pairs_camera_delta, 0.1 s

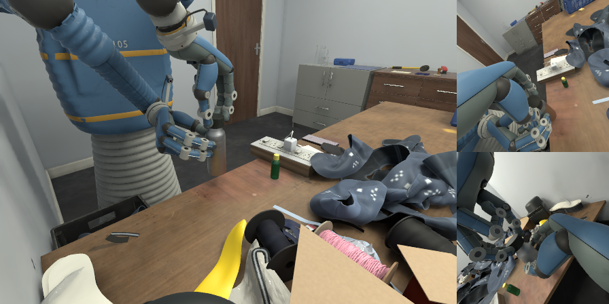R -53 -25 696, 92 38 -7, -24 44 -87, 49, tips 26 32 198, 42 107 199, 11 107 199, -19 69 90. L -37 -102 660, 1 89 45, -49 40 -78, 40, tips 26 -39 198, 42 -104 200, 11 -105 199, -19 -70 90. Camera 429, -1 -89 -45

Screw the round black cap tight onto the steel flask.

R: position x=+0 y=+0 z=+0 rotation rx=+0.1 ry=+0.0 rz=+0.0 grip=-15 thumb thumb_x=+5 thumb_y=+33 thumb_z=-8 index index_x=-2 index_y=-16 index_z=-5 middle middle_x=-1 middle_y=-15 middle_z=-5 ring ring_x=+0 ring_y=+0 ring_z=+0 | L: position x=+0 y=-6 z=-3 grip=-15 thumb thumb_x=+2 thumb_y=-31 thumb_z=-8 index index_x=-2 index_y=+16 index_z=-5 middle middle_x=-1 middle_y=+15 middle_z=-5 ring ring_x=+0 ring_y=+0 ring_z=+0
